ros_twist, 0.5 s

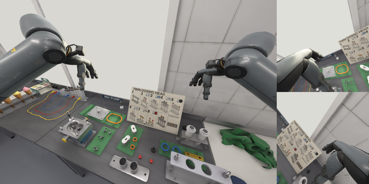R 531 -278 423, 0 0 -100, 100 0 0, 96, tips 17 -13 122, 29 106 123, 6 107 125, -18 107 121. L 530 255 460, 0 0 -100, -100 0 0, 96, tips 17 13 122, 29 -106 123, 6 -107 125, -18 -107 121. Base. Camera 141 2 660, 83 3 -55, 4 -100 0

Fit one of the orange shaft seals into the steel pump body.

right_twist: {linear: {x: 0.003, y: 0.002, z: 0.000}, angular: {x: 0.00, y: 0.00, z: 0.00}}
right_gripper: {position: 0.096}
right_thumb: {thumb_x: 0.000, thumb_y: 0.000, thumb_z: 0.000}
right_index: {index_x: 0.000, index_y: 0.000, index_z: 0.000}
right_middle: {middle_x: 0.000, middle_y: 0.000, middle_z: 0.000}
right_ring: {ring_x: 0.000, ring_y: 0.000, ring_z: 0.000}
left_twist: {linear: {x: -0.001, y: 0.002, z: 0.000}, angular: {x: 0.00, y: 0.00, z: 0.00}}
left_gripper: {position: 0.096}
left_thumb: {thumb_x: 0.000, thumb_y: 0.000, thumb_z: 0.000}
left_index: {index_x: 0.000, index_y: 0.000, index_z: 0.000}
left_middle: {middle_x: 0.000, middle_y: 0.000, middle_z: 0.000}
left_ring: {ring_x: 0.000, ring_y: 0.000, ring_z: 0.000}
cmd_vel: {linear: {x: 0.006, y: 0.000}, angular: {z: -0.041}}
